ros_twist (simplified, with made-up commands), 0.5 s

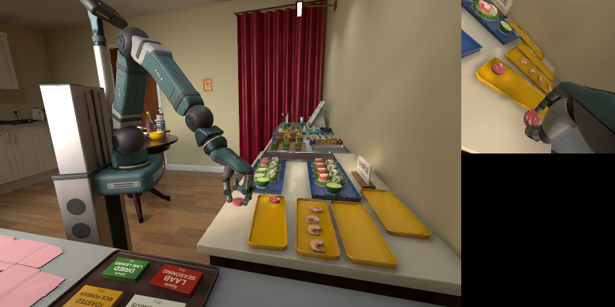R 430 -346 60, -7 -11 -99, 83 -56 0, 16, tips 14 25 124, 15 69 125, 7 44 68. Base. Camera 366 -895 314, 9 97 -23, 99 -10 -4

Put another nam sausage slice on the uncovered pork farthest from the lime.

twist: {linear: {x: -0.002, y: -0.001, z: 0.000}, angular: {x: 0.00, y: 0.00, z: 0.00}}
gripper: {position: 0.001}
thumb: {thumb_x: 0.000, thumb_y: 0.000, thumb_z: 0.000}
index: {index_x: 0.000, index_y: 0.000, index_z: 0.000}
middle: {middle_x: 0.000, middle_y: 0.000, middle_z: 0.000}
cmd_vel: {linear: {x: -0.046, y: -0.001}, angular: {z: 0.069}}
